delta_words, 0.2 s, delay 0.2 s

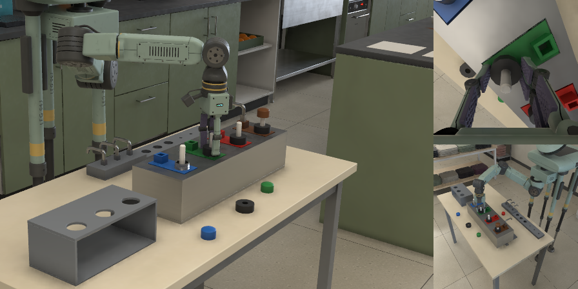R 16 610 1784, 0 100 0, -36 0 93, 47. Base. Camera 753, 2 32 95, 100 -5 0

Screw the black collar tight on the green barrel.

R near 1 ccw 17 open 11 B500500500
